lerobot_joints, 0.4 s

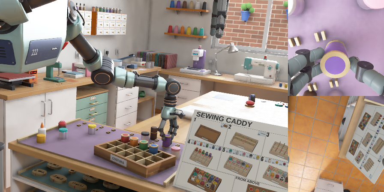R joints 108 -22 7 7 -113 -66, 625 4 1413, 0 0 -100, 0 100 0, 126, tips 0 -75 146, 12 74 147, -12 74 147. L joints 20 39 57 36 -84 36, 474 565 912, 0 0 -100, -56 -83 0, 30, tips 0 24 145, 12 -23 146, -12 -22 147. Torso joints 882. Base. Camera 581 -1020 1436, -14 97 -21, 98 16 7
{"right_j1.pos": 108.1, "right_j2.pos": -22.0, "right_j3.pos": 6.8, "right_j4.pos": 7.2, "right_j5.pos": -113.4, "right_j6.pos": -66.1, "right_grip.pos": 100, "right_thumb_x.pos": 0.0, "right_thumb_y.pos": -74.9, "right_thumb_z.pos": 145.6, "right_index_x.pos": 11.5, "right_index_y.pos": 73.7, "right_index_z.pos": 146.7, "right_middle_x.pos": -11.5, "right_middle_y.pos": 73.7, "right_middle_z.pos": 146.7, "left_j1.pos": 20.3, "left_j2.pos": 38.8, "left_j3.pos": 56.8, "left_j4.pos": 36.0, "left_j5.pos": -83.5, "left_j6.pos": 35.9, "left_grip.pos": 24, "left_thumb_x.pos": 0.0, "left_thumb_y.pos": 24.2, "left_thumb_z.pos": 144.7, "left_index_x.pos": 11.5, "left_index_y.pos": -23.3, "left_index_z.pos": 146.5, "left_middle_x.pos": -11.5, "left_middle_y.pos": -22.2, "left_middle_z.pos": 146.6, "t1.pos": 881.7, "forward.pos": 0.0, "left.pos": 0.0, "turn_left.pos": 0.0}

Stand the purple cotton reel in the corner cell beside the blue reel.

{"right_j1.pos": 108.1, "right_j2.pos": -22.0, "right_j3.pos": 6.7, "right_j4.pos": 7.3, "right_j5.pos": -113.4, "right_j6.pos": -66.1, "right_grip.pos": 100, "right_thumb_x.pos": 0.0, "right_thumb_y.pos": -74.9, "right_thumb_z.pos": 145.6, "right_index_x.pos": 11.5, "right_index_y.pos": 73.6, "right_index_z.pos": 146.8, "right_middle_x.pos": -11.5, "right_middle_y.pos": 73.6, "right_middle_z.pos": 146.8, "left_j1.pos": 16.0, "left_j2.pos": 39.1, "left_j3.pos": 70.2, "left_j4.pos": 37.1, "left_j5.pos": -90.2, "left_j6.pos": 43.1, "left_grip.pos": 12, "left_thumb_x.pos": 0.0, "left_thumb_y.pos": 12.4, "left_thumb_z.pos": 140.8, "left_index_x.pos": 11.5, "left_index_y.pos": -14.9, "left_index_z.pos": 144.2, "left_middle_x.pos": -11.5, "left_middle_y.pos": -12.7, "left_middle_z.pos": 143.7, "t1.pos": 881.7, "forward.pos": -0.1, "left.pos": 0.0, "turn_left.pos": 0.0}
